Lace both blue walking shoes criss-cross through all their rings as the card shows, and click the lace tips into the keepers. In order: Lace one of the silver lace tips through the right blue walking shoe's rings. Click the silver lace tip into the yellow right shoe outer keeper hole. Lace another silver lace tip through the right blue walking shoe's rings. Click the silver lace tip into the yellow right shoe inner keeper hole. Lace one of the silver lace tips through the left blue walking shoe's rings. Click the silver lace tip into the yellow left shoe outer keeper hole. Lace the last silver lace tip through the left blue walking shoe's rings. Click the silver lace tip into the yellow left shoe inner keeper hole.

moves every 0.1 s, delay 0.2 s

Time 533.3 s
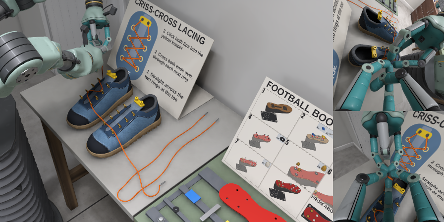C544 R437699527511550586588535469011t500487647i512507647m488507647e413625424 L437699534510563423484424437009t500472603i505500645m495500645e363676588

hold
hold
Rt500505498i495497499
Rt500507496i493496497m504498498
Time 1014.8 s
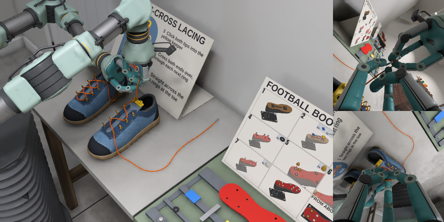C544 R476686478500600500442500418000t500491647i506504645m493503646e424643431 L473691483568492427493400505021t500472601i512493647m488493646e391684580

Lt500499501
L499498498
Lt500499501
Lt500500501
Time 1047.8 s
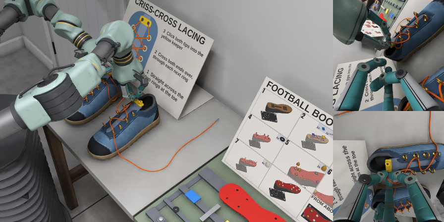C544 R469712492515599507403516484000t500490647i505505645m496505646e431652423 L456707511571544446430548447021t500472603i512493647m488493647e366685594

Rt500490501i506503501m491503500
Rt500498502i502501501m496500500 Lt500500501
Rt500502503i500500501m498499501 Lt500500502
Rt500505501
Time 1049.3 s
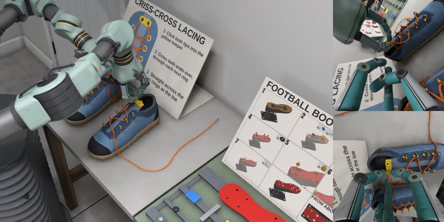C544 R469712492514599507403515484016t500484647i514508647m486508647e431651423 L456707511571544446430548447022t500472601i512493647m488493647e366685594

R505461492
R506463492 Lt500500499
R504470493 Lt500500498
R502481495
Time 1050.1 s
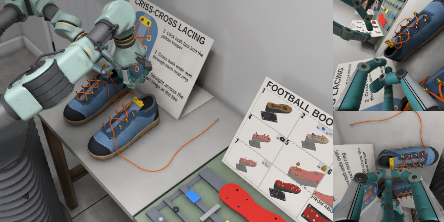C544 R472695489514599507403515484016t500484647i514508647m486508647e427643425 L456707511571544446430548447022t500472600i512493647m488493647e366685594

hold
Rt500520491i496498500m503498500
Rt500526483 Lt500500499
Rt500526481i497498500m503498500 Lt500500498
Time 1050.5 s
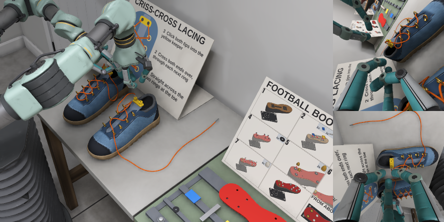C544 R472695489514599507403515484016t500484647i514508647m486508647e427643425 L456707511571544446430548447021t500472602i512493647m488493647e366685594

Rt500520481
Rt500514486
Lt500500501
Rt500503493
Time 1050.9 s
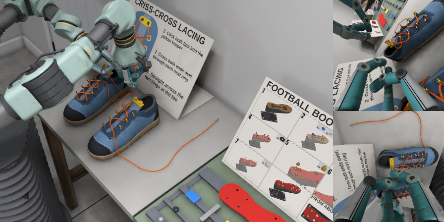C544 R472695489514599507403515484010t500515626i510506647m489506647e427643425 L456707511571544446430548447022t500472601i512493647m488493647e366685594

Lt500500502
Rt500500497 Lt500500501
Rt500500497
Rt500500497
Rt500500496 Lt500500499
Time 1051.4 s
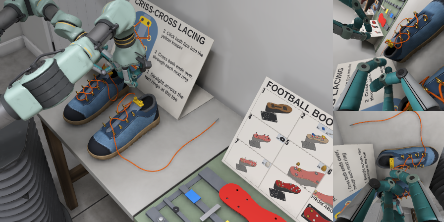C544 R472695489514599507403515484015t500523615i510506647m490506647e427643425 L456707511571544446430548447022t500472602i512493647m488493647e366685594

Lt500500498
Rt500500498
R498500498500499500500
R497501499499495500500 Lt500500501
R495503499498490499500t500500501 Lt500500502
R494506499496484498500
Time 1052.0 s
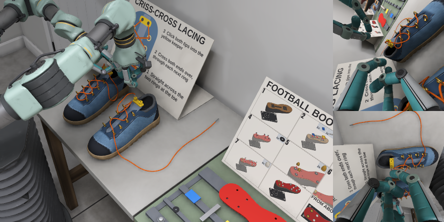C544 R472695489514599507403515484015t500524609i510506647m490506647e427643425 L456707511571544446430548447022t500472600i512493647m488493647e366685594

R492508499495481498500t500500502
R492508499494479498500
R491508499494478498500t500500502 Lt500500499
R492508499494478498500t500500502 Lt500500498
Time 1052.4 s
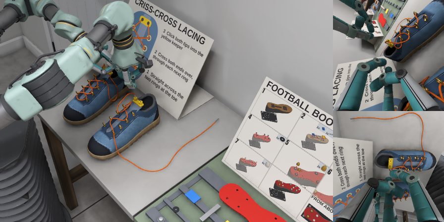C544 R471697489515599506406516469015t500524610i510506647m490506647e427643424 L456707511571544446430548447022t500472602i512493647m488493647e366685594

R491508499494478498500t500500503
R492508500494478498500
R491509500494478498500 Lt500500501
R491509500495478498500
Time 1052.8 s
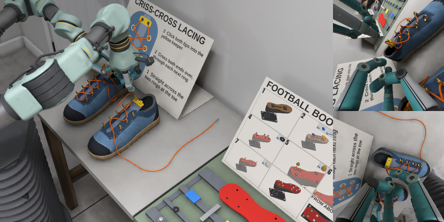C544 R468700489516599502417515445016t500524613i510506647m490506647e427643424 L456707511571544446430548447022t500472601i512493647m488493647e366685594

R491509499495478498500 Lt500500502
R491509499495478498500 Lt500500501
R492509498495479498500t500500499
R493510498495482498500
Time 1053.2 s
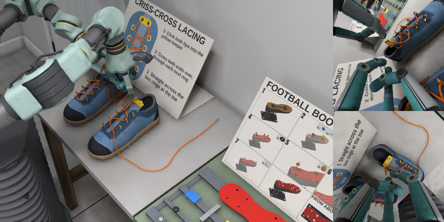C544 R466703490518598500435512425015t500524614i510506647m490506647e427643424 L456707511571544446430548447022t500472602i512493647m488493647e366685594

R497512498496487498500t500500501 Lt500500499
R500515499498492499500t500500501 Lt500500498
R501517499
R502517498
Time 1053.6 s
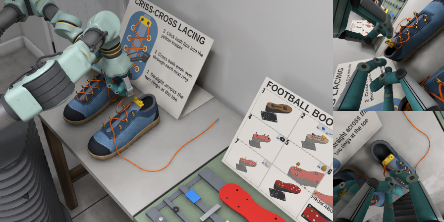C544 R464707490520598499452509412016t500524614i510506647m490506647e427644424 L456707511571544446430548447022t500472602i512493647m488493647e366685594

R502515498 Lt500500501
R502512497 Lt500500502
R501510498
R501506498
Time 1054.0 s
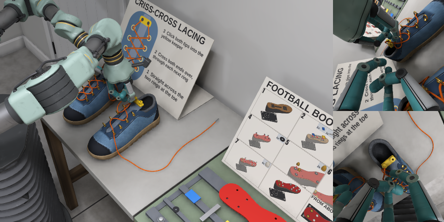C544 R465713489520598499455508411016t500524615i510506647m490506647e429647424 L456707511571544446430548447022t500472601i512493647m488493647e366685594

R500504498
Lt500500499
Lt500500498
hold
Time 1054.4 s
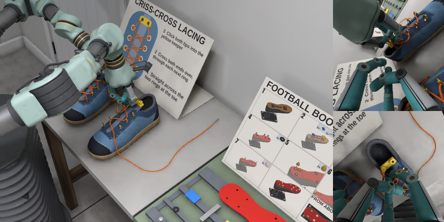C544 R465716489520598499455508411016t500524615i510506647m490506647e430649424 L456707511571544446430548447022t500472602i512493647m488493647e366685594

hold
Lt500500501
hold
Lt500500502
Ri492495496m508495496 Lt500500501
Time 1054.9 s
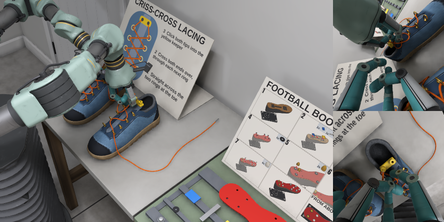C544 R465716489520598499455508411016t500524615i510506647m490506647e430649423 L456707511571544446430548447022t500472601i512493647m488493647e366685594

hold
hold
Lt500500499
Lt500500498
hold
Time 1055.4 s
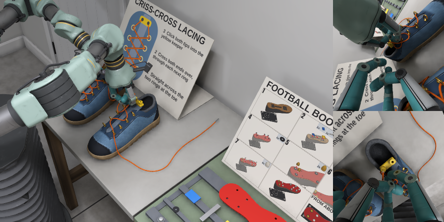C544 R465716489520598499455508411009t500524615i506502645m493502645e430649423 L456707511571544446430548447022t500472602i512493647m488493647e366685594

hold
Rt500500499 Lt500500501
Rt500500497 Lt500500502
Rt500500496
hold
Rt500500499
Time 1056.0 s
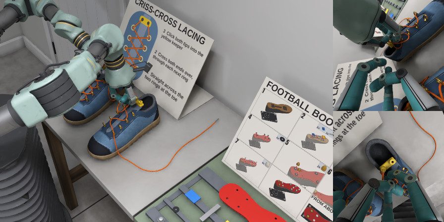C544 R465716489520598499455508411009t500524613i506502645m493502645e430649423 L456707511571544446430548447022t500471602i512493647m488493647e366685594

Lt500500499
Rt500500501 Lt500500498
hold
R499497499t500500502
R498494499t500500502 Lt500500501
R498490499t500500501
R497485499t500500498 Lt500500502
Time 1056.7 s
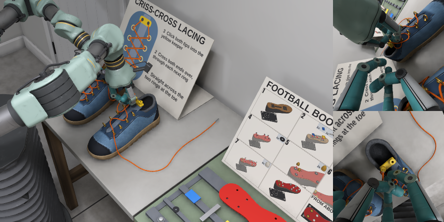C544 R465716489520598499455508411009t500524612i506502645m493502645e430649424 L456707511571544446430548447022t500472601i512493647m488493647e366685594

R497484499
R498485499t500500498
R498490499
R499494499 Lt500500499
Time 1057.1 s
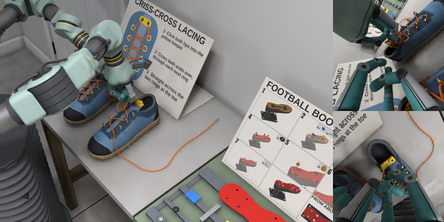C544 R465713489520598499455508411009t500524611i506502645m493502645e429647424 L456707511571544446430548447022t500471603i512493647m488493647e366685594

Rt500500501 Lt500500498
Rt500500502
Rt500500502
Rt500500502 Lt500500501
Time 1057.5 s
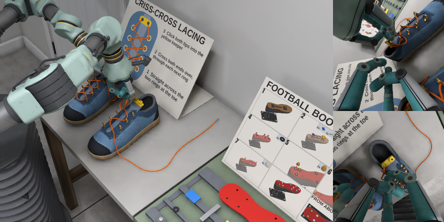C544 R465710489520598499455508411009t500524611i506502645m493502645e428646424 L456707511571544446430548447022t500471601i512493647m488493647e366685594

Rt500500501
Rt500500498
R499498499 L499498499t500500501
R498496499 L497495501
R497493500 L495491503t500500499e496493502
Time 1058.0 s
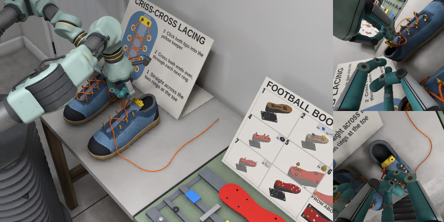C544 R465710489520598499455508411009t500524613i506502645m493502645e428646424 L456707511571544446430548447022t500471602i512493647m488493647e366685594

R494489503 L491483506t500501498
R490487507t500500501 L488476509
R486489512 L487473511
R484493515t500500502 L488474510t500500501
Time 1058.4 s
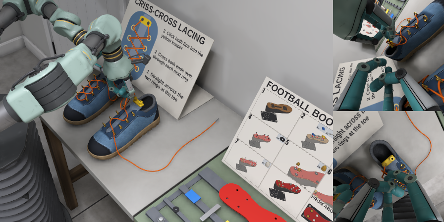C544 R464709490520598499455508411009t500524611i506502645m493502645e428645424 L455705512571544446430548447022t500472601i512493647m488493647e364684594

R483499517t500500502 L492481508
R484504517t500500501 L495488504t500499502
R486510515t500500498
R489513512
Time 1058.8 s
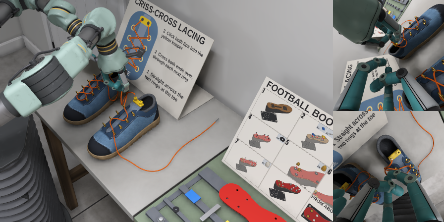C544 R460706494520598499455508411009t500524613i506502645m493502645e426643428 L451698515572544446430548447021t500472601i512493647m488493647e359680596

R492513508t500500498
R494510504 Lt500500499
Lt500501498
R498501500t500500501
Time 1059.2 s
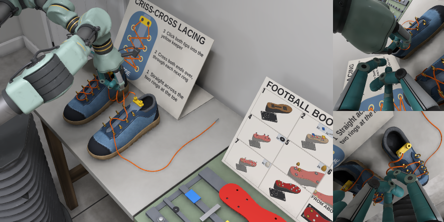C544 R456710499520598499455508411009t500524611i506502645m493502645e425645432 L451696516571544446430548447022t500471603i512493647m488493647e359680596

hold
Rt500500502 Lt500500501
Rt500500502
Rt500500501
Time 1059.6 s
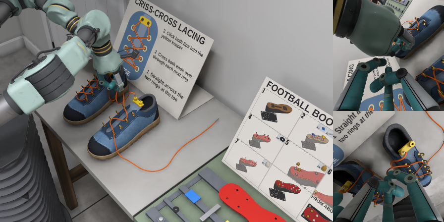C544 R456712500521598499455508411009t500524611i506502645m493502645e425646433 L451696516571544446430548447021t500472601i512493647m488493647e359680596

Rt500500498
hold
Ri501502501m499503501 Lt500500499
Ri505505502m495505502
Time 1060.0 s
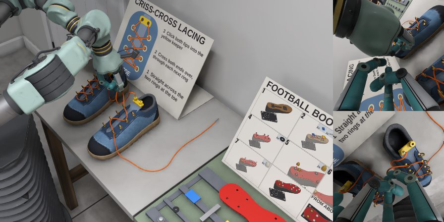C544 R456712500520598499455508411009t500524612i506502645m493502645e425646433 L451696516571544446430548447021t500472602i512493647m488493647e359680596

Lt500500499
Rt500500501
Lt500500501
Rt500500502
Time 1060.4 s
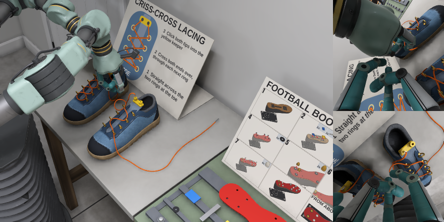C544 R456712500520598499455508411017t500524611i511506646m489506646e425646433 L451696516571544446430548447021t500472601i512493647m488493647e359680596

Rt500500502
Rt500500503
hold
Lt500500499
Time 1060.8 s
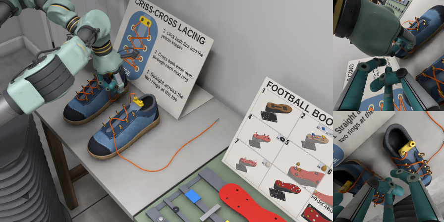C544 R456712500520598499455508411018t500524613i511507647m488507647e425646433 L451696516571544446430548447021t500472602i512493647m488493647e359680596

hold
Lt500500499
hold
Lt500500501
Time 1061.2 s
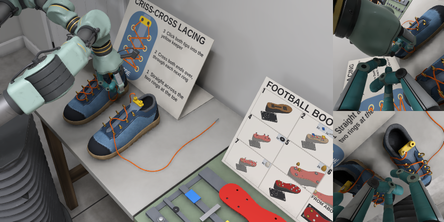C544 R456712500520598499455508411018t500524615i511507647m488507647e425646433 L451696516571544446430548447021t500472601i512493647m488493647e359680596

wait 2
Lt500500501
hold
R499495498 L498499496500500503500
R500490497501501500500 L498499492500501507500t500500499
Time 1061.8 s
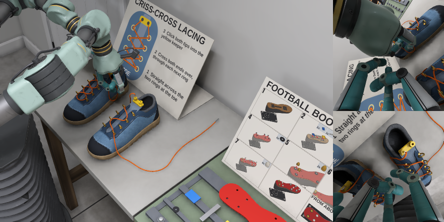C544 R456712500520598499455508411018t500524615i511507647m488507647e425646433 L451696516571544446430548447021t500472602i512493647m488493647e359680596

R505480494502501500500 L497500485500502514500t500500498
R512473490503502499500 L496501477500503522500
R524468483505503499500 L494504469500503529500
R535470477506504499500 L493507463500503534500t500500501
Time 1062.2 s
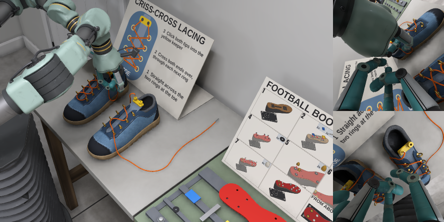C544 R456710500520598499455508411018t500524615i511507647m488507647e425645432 L450697515569548446428544447021t500472602i512493647m488493647e361679595

R548477471508504499500 L492510459502502537500e556476471
R556487468509505499500 L492513457503501538500e558475465
R562500467509505499500 L492514457505501538500t500500501
R563510469509505498500 L493514458506500537500
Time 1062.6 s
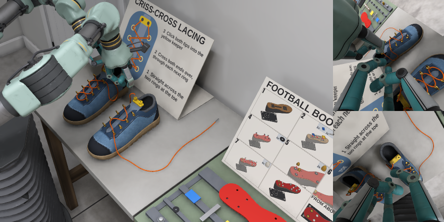C544 R464701495521598504452514413018t500524615i511507647m488507647e426642425 L448699505548567443416518450022t500472601i512493647m488493647e377673588

R562522472509505498500 L494513462507500533500t500500499
R559529475509505498500 L495511467506499528500t500500498
R551534479508505498500 L495509475505499521500
R541533482507504498500 L496505483504499514500
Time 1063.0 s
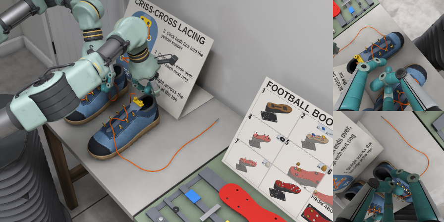C544 R487702484523596513447524419018t500524615i511507647m488507647e431649419 L445705490511585448416480450021t500472602i512493647m488493647e395665575

R528526488505503498500 L497503491t500500501
R517518492
R507509495502501499500 Lt500500502
R502504497501501499500
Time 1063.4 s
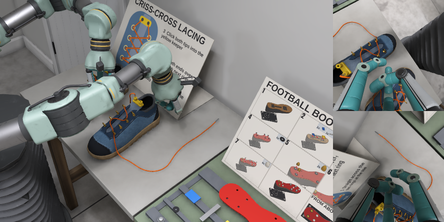C544 R503713478525595520444531424018t500524615i511507647m488507647e435661418 L443708484494588453421466448022t500472601i512493647m488493647e403664566

hold
hold
R498499499 Lt500500499
Lt500500498
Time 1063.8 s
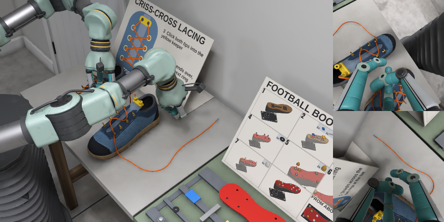C544 R505716477526594521443533425018t500524615i511507647m488507647e436663418 L443708484493588453422466448021t500472603i512493647m488493647e403664566

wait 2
Lt500500501
hold
R497498499 L500499499
Lt500500501
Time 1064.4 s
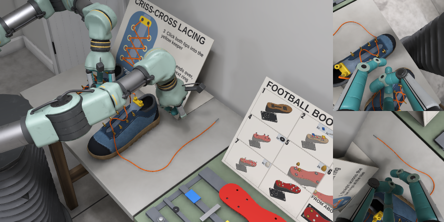C544 R505716477526594521443533425018t500524615i511507647m488507647e436663418 L443708484493588453422466448022t500472601i512493647m488493647e403664566

hold
R498498498 Lt500500499
Lt500500498
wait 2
R498499498 Lt500500501
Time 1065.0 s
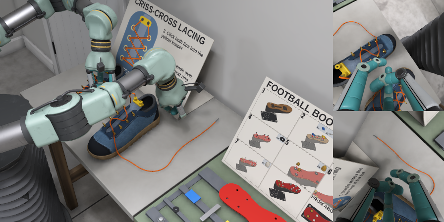C544 R505716477526594521443533425018t500524615i511507647m488507647e436663418 L443708484493588453422466448022t500472602i512493647m488493647e403664566

R498499496 L499499497 B500500502
R499499494500501500500 L499499496500501500500t500500502 B500500504
R499498492 L500499494t500500501 B500500505
R499498489500502500500 L500498493500502500500 B501499507
R499499486500502500500 L500498492500502500500 B501499509
